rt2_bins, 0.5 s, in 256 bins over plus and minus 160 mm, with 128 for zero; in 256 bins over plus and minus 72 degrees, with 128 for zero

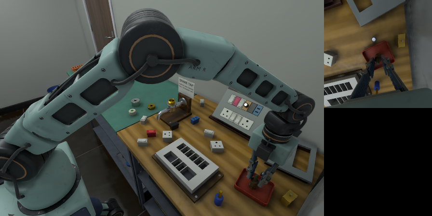R 557 -307 60, 0 0 -100, 2 -100 0, 25. Base. Camera 130 -399 560, 48 68 -55, 80 -60 -4

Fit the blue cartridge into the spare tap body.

0 127 128 142 127 129 128 192 128 128 128
